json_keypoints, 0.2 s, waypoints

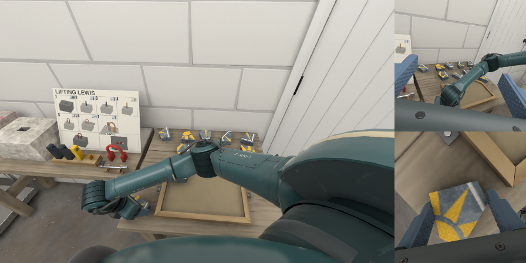R 421 7 790, 13 -32 -94, -92 -40 1, 70. L 344 265 1223, 36 -93 -9, -93 -37 4, 110. Base. Head -32 42. Camera 100 -44 1374, 63 -39 -67, -53 -85 0
{"right": {"points": [406.0, 44.7, 902.6, 462.0, 24.7, 789.2, 380.0, -11.3, 790.4]}, "left": {"points": [299.8, 376.1, 1233.9, 283.2, 240.9, 1225.6, 404.0, 288.9, 1221.0]}, "base": [0.0, 0.0, 0.000], "head": [-0.557, 0.733]}

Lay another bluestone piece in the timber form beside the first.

{"right": {"points": [406.0, 44.6, 914.6, 457.7, 22.8, 801.2, 384.3, -9.4, 802.3]}, "head": [-0.554, 0.733]}
